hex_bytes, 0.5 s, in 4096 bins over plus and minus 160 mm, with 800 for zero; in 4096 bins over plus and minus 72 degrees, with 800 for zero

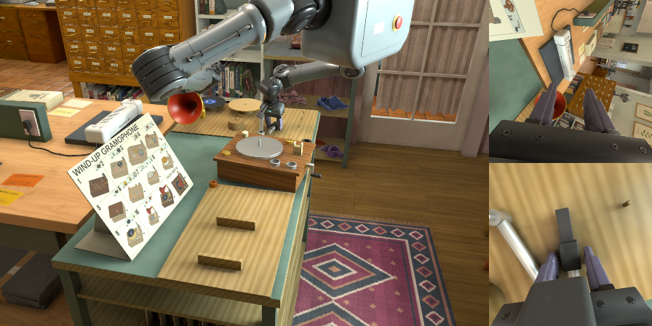R 129 772 1727, 15 94 31, 90 0 -43, 42. L -244 454 1351, -65 47 60, -29 -88 37, 43. Base. Camera 798, 0 49 87, 100 1 0

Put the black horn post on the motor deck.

8237FD7AF8057FF802FFF8008008008008008008B6800800800
